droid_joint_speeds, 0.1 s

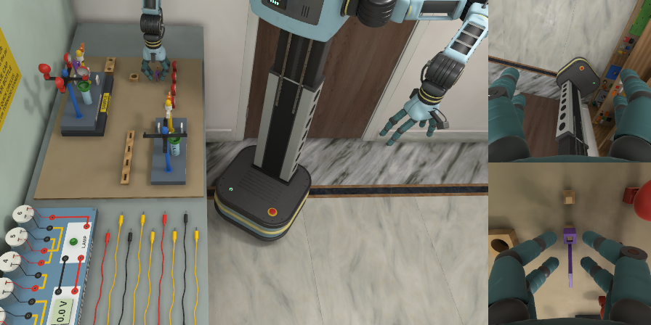R joints 5 94 -69 107 -112 24 82, 225 -462 42, 6 5 -100, -56 83 1, 28, tips 18 -22 131, 19 22 131, -19 22 131, -19 -22 131. L joints 74 124 -79 130 -85 82 -33, 251 469 325, 0 0 -100, 77 -64 0, 112, tips 19 66 131, 19 -66 131, -19 -66 131, -19 66 131. Torso joints 903. Base. Camera 1180 408 1139, -56 -26 -79, -51 85 8

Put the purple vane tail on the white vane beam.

[0.00, 0.00, 0.00, 0.00, 0.00, 0.00, 0.00, 0.75, 0.000, 0.000, 0.000, 0.000, 0.000, 0.000, 0.000, 0.000, 0.000, 0.000, 0.000, 0.000, 0.00, 0.00, 0.00, 0.00, 0.00, 0.00, 0.00, 0.00, 0.000, 0.000, 0.000, 0.000, 0.000, 0.000, 0.000, 0.000, 0.000, 0.000, 0.000, 0.000, 0.000, 0.000, 0.000, 0.00]
